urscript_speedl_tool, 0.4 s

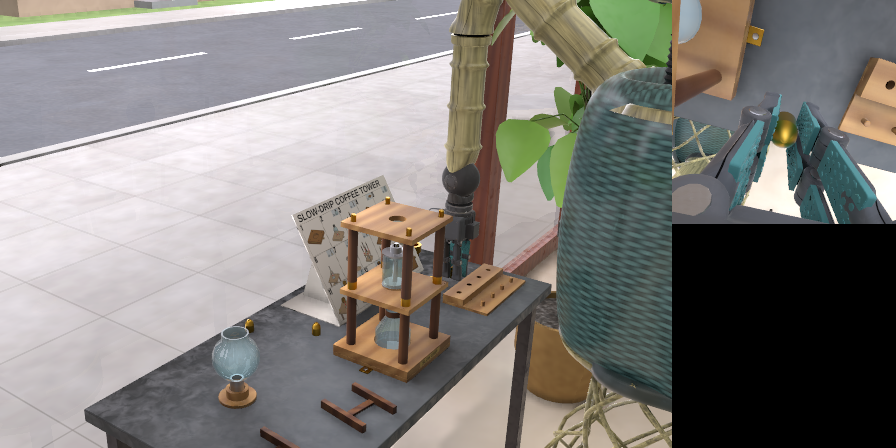R 293 756 1659, 0 100 0, 59 0 81, 18. Base. Camera 919, 0 36 93, 100 -1 0

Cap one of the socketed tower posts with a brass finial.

speedl(in_tool([0.003, -0.054, -0.235, 0.00, 0.00, 0.00]), a=5)
rq_move(255)
set_base([0.000, 0.000, 0.000])
